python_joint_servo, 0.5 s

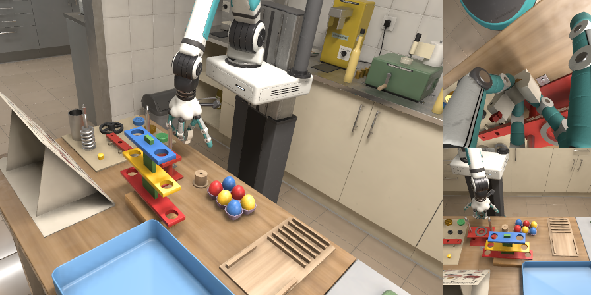R joints -27 22 129 -10 38 24, 394 146 108, -8 -16 -98, 98 19 -11, 21, tips 0 -19 146, 94 -30 144, 11 15 146, -10 15 146, -96 -31 142. Torso joints 771. Base. Camera 876 994 657, -52 -68 -52, -83 56 9
arm.servo_j([-0.480, 0.388, 2.248, -0.167, 0.660, 0.421])
arm.gripper.move(0.021)
arm.move_thumb(0.000, -0.019, 0.146)
arm.move_index(0.094, -0.030, 0.144)
arm.move_middle(0.011, 0.015, 0.146)
arm.move_ring(-0.010, 0.015, 0.146)
arm.move_little(-0.096, -0.031, 0.142)
torso.move(0.771)
base.move(0.000, 0.000, 0.000)

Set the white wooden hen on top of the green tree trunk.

arm.servo_j([-0.629, 0.217, 2.149, -0.242, 0.792, 0.679])
arm.gripper.move(0.006)
arm.move_thumb(0.000, -0.009, 0.141)
arm.move_index(0.093, -0.030, 0.143)
arm.move_middle(0.009, 0.008, 0.143)
arm.move_ring(-0.009, 0.006, 0.142)
